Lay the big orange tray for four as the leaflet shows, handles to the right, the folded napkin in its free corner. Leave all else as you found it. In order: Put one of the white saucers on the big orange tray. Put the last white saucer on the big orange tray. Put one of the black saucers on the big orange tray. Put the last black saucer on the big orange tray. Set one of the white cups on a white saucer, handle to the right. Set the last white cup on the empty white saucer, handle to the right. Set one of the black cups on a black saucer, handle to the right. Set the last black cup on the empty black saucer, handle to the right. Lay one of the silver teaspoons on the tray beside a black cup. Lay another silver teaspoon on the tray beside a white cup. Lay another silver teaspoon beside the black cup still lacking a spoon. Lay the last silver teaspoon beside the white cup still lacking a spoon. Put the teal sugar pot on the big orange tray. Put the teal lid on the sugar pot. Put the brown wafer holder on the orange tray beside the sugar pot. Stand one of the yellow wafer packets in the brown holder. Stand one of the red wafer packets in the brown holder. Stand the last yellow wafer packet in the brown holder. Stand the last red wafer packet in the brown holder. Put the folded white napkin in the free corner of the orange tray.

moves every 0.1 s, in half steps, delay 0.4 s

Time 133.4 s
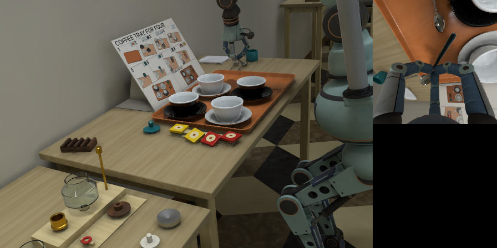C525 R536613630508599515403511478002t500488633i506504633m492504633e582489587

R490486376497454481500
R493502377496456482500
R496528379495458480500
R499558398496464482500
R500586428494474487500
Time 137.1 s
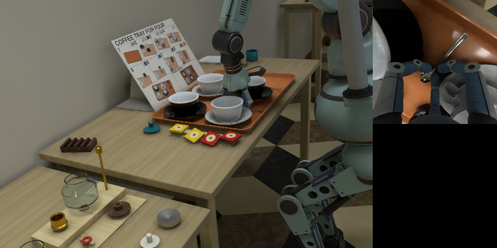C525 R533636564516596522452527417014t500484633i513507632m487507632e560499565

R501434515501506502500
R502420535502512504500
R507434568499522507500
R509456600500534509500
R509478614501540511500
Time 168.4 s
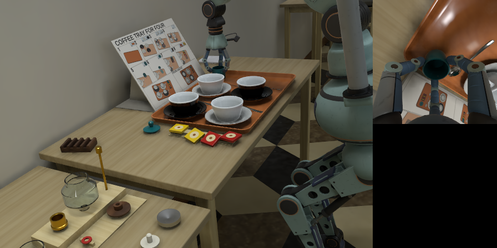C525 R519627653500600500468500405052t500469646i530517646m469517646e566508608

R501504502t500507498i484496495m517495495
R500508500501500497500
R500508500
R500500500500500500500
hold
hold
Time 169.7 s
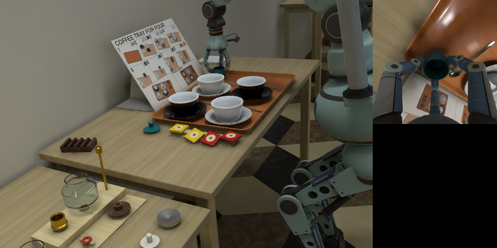C525 R519627654500600500468501405052t500469646i531518646m470518646e566508609

Rt500495500i504502500m496502500
Rt500492500i505504500m495503500
Ri503502500m497502500
Ri501501500m499501500
R500498500
R500480500
R500458500
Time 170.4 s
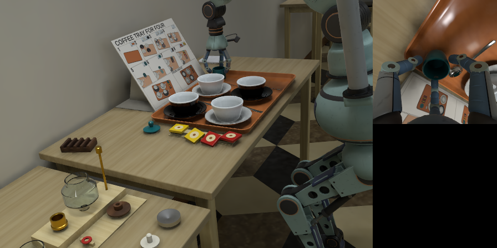C525 R519628654500600501468501405064t500462646i536521646m465520647e566508609

R500450500
R500456500
R500474500
R500490500
hold
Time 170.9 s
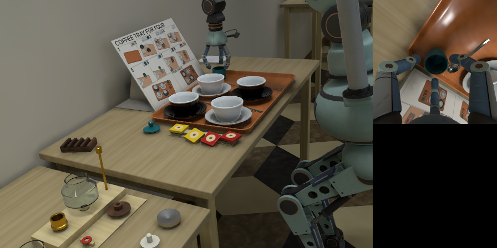C525 R519622654500600501468501405066t500459646i536521646m464520647e568506607

hold
R493488486500498500500t500504500i496498500m504498500
R482478469500492500500t500512500i490494500m510494500
R468478440500484500500i490494500m510494500
R454484416500478500500t500512500i490494500m510494500
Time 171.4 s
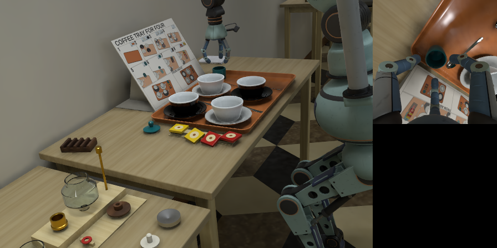C525 R519617654500600501468501405066t500459646i536521646m464521647e570503605

R445490402500476500500t500502499i498499499m503499499
R442494397499474498500t500505499i493496498m507496498
R443498394497472499500t500501500i499499500m501499500
R443500394498474501500t500505499i494497499m506496499
R442500395498474501500t500501501i499499501m501500501
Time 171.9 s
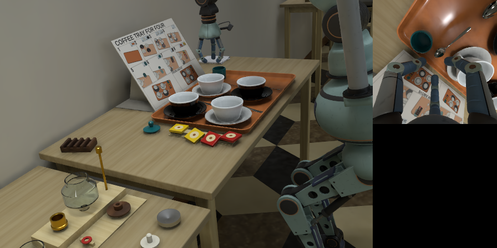C525 R511612639500600501481501402040t500473646i525515646m475514647e569500599

R442500397498472501500t500502499i497498499m503498499
R442500395498472501500t500499501i500500501m499501501
R444500396500474500500t500503499i497498499m504498499
R444500396500474500500t500498501i502501501m499501501
R442500395498474501500t500499501i501501501
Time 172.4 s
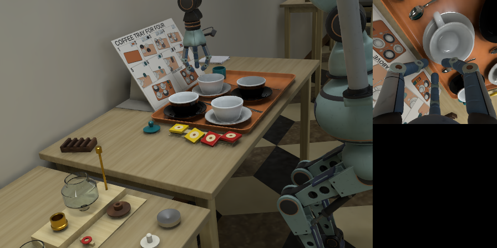C525 R495612610501600501506501400031t500476646i521512646m480512646e563500588

R442500397498474501500
R445500398498474501500
R444500396498472501500
R444502396498472501500m499500500
R444506396498474501500
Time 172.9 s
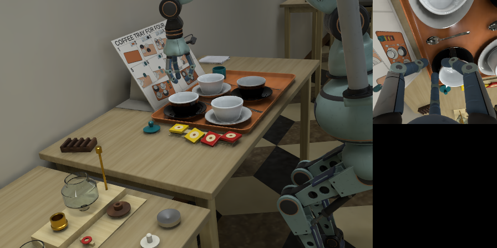C525 R479611581501600501532501405032t500475647i521512646m480512646e555505577

R442510397498474501500
R447522406500476500500
R455536417501480502500
R472542447499486503500
R488538475
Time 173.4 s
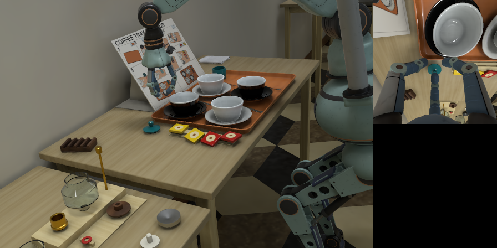C525 R464612553501600500555500416033t500475647i521512647m479512646e544515565

R496522493498498501500
hold
hold
hold
hold
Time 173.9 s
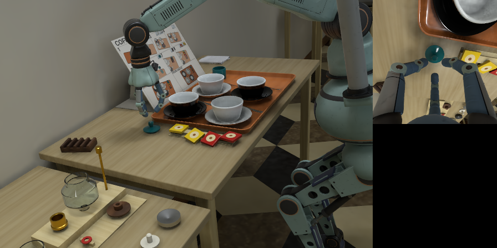C525 R455621537500600501566500425033t500475647i521513647m479512647e535530555

R499516503
R500532504
R500540504
R501538502
R500532500
R500524500
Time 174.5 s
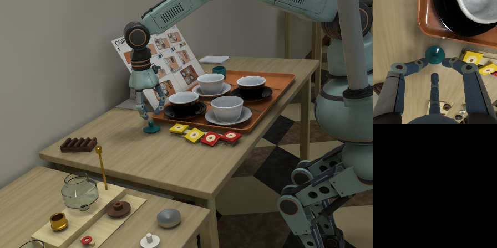C525 R455624537500600500566500425033t500475647i521512647m479512647e535531555

R500512500
R500504500
hold
hold
hold
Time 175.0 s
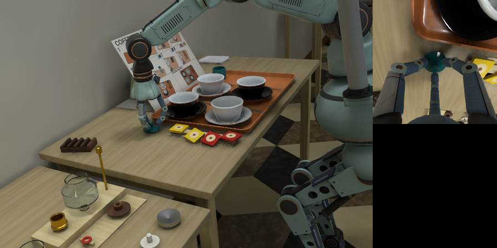C525 R455632538500600500566500425033t500475647i521512647m479512647e533535555

Rt500506500i496497500m504498500
hold
Rt500506500i496497500m504498500
Rt500506500i495497500m504498500
Rt500506500i495498500m504498500
Rt500506500i495498500m504498500
Rt500506500i495497500m504497500
Rt500502499i499499499m501499499
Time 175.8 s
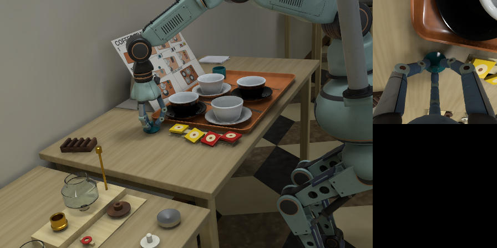C525 R455632538500600500566500425024t500481647i518510647m482510647e533535555

Rt500504497i495496496m505497497
Rt500507495i491494494m509495495
Rt500510495i488493493m511494494
Rt500509496
R500488500
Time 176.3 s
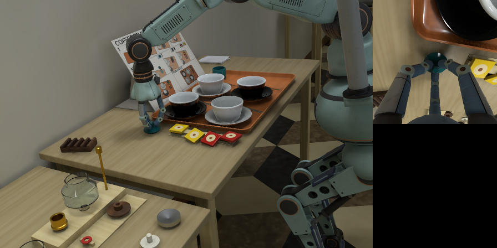C525 R455632538500600500566500425015t500487648i514508648m485508647e533535555

R501466502t500507497i490494496m509495496
R502440508t500505498i492495497m507496497
R506414521500504500500
R513408545500510500500t500506497
R522420572500516500500
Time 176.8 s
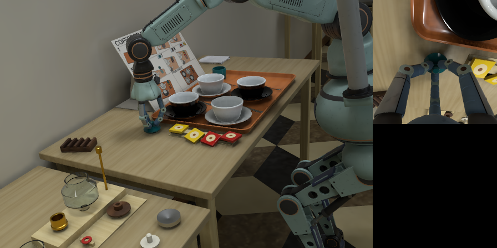C525 R455632538500600500566500425013t500488646i513508646m487508646e533535555

R530444592499522498500
R536468605499526498500i491495495m508495496
R539488610500526500500
R542498613502526499500t500507497
R546504611502526499500
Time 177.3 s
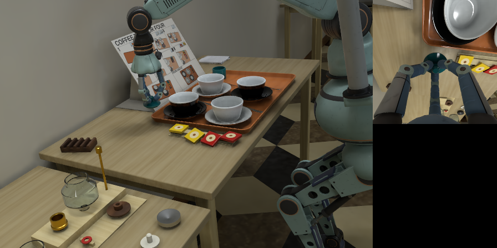C525 R458611548499600500560500420013t500488646i513508647m486508646e540521561

R549506608502526499500t500508496i490494494m510495495
R551504608500528500500i489494494m511494494
R553504608500528500500
R557504606501526497500t500508496
R558504605501526497500
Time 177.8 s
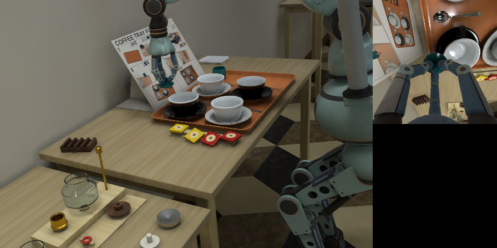C525 R470607577500600500539500408013t500488647i513508647m486508646e549510575

R561504601502528499500
R564504602502528499500t500506498i492496496m507496497
R566504601500526500500t500506497i491495495m508496496
R567506599500526500500i492496496
R570506597502528499500t500506497m508496496
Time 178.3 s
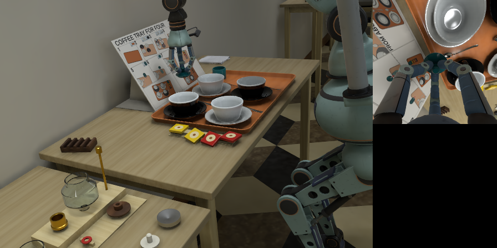C525 R485609607500600499514499401013t500488646i513508646m486508646e557504586

R571506594502528499500i491495496
R572508592502526499500
R568514584502524499500i492495496
R553522563500518500500
R530528534500510500500i490495495m509495496
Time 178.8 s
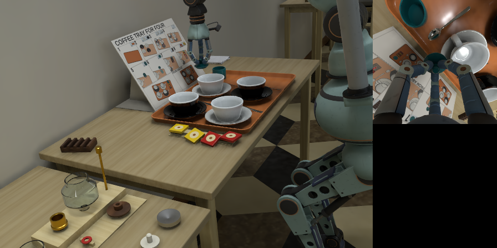C525 R503610634500600499487499401013t500488646i513508646m486508646e566502596

R512526516i491496496m507496497
hold
R500502500502500499500m508496496
hold
hold
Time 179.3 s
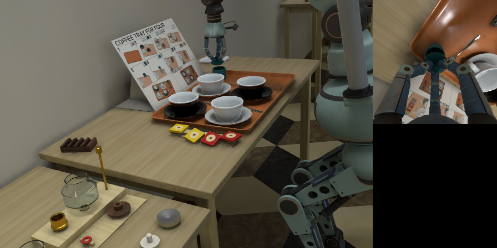C525 R519615653499600499469499405013t500488646i513508647m486508646e570503605

hold
R502502499
R503506501499502498500
R504508503
R503508501
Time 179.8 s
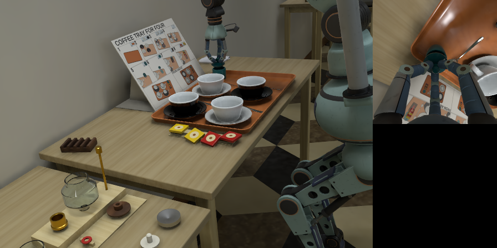C525 R519617654500600500468500405013t500488646i513508647m486508646e569504605

R502508499
R500510500
R500510500
R500508500
R500508500
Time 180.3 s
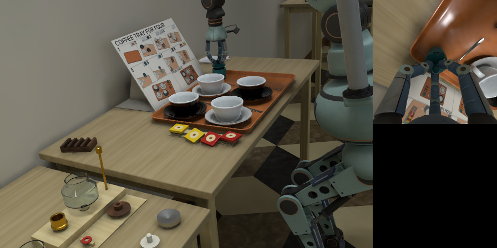C525 R520619654501600500467500405013t500488646i513508647m486508646e569504606

R500510500
R500508500
R500500500i491495495
Ri491494495m509496496
R500500500
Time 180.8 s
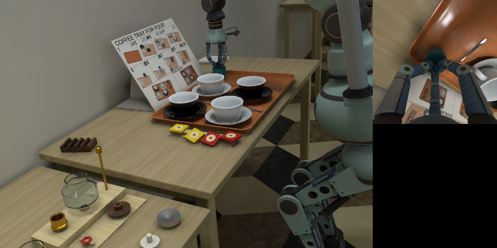C525 R520621654501600500467500405013t500488646i513508647m486508646e568505607

hold
hold
hold
Rt500505498i493496496m507497497
Rt500502499i497499499m502499499
Rt500499500i501500500m499501500
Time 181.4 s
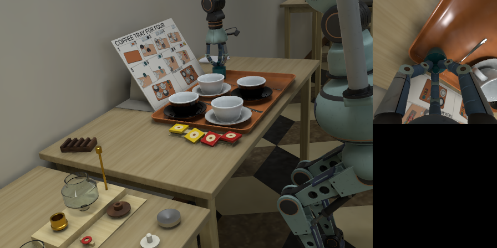C525 R520621654501600500467500405013t500488646i513508646m486508646e568505607

Rt500497500i503501500m497502500
Rt500495500i504502500m496502500
Rt500492500i505503500m495503500
Rt500494500i503502500m498501500
Rt500497500i501501500
R500498500
R500480500
R502460499
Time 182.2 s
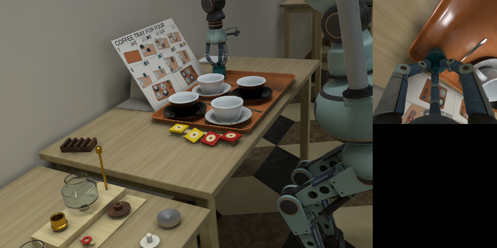C525 R520621654501600500467500405025t500480647i518510647m482511646e568505607

R513446494
R529442486
R553458472
R568480462
R559494466
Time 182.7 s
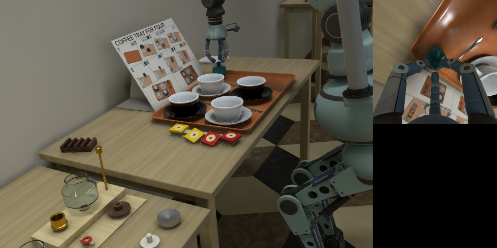C525 R520615654501600500467500405026t500479647i518511647m482511646e570503606

R542500477
R522502489
hold
R500500500
hold
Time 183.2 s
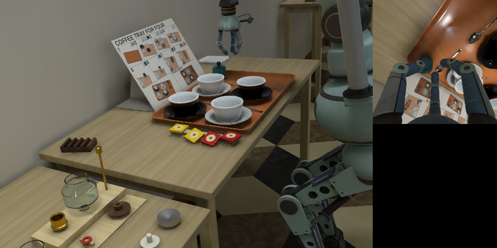C525 R534608646500600500467500405026t500479647i518511647m482511646e580493597

hold
B500502500
B501505500
B501509500
B501513500
B502517500
B502520501
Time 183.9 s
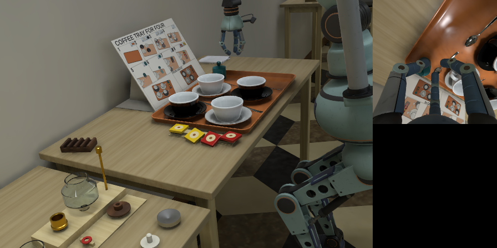C525 R536608645501600500467500405026t500479647i518511647m482511646e582492595

B502523501
B503525500
B504528500
B504531501
B503533501
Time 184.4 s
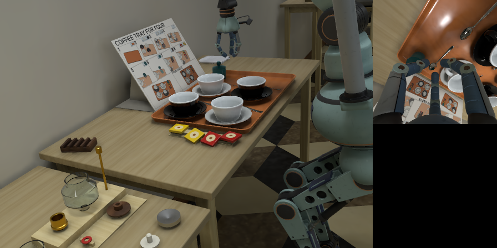C525 R530608638501600500468500405026t500479647i518511647m482511646e577492589

B503535501
B504536500
B505537500
B504537501
B504538501
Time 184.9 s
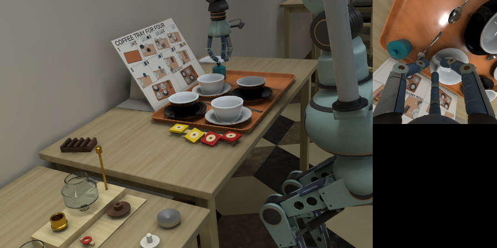C525 R520608624501600500468500405026t500479647i518511647m482511646e568492576

B504538501
B504538501
B504536501
B504535500
B504534500
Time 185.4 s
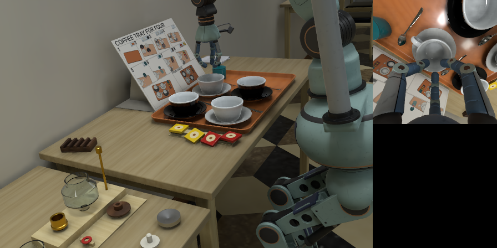C525 R508608607501600500468500405026t500479647i518511647m482511646e556492559

B504533501
B503530501
B503528500
B503525500
B503522501
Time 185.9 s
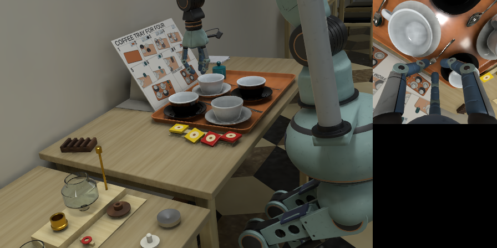C525 R497608590501600500468500405026t500479647i518511647m482511646e544492543

B502518501
B501515500
B501512500
B501509500
hold
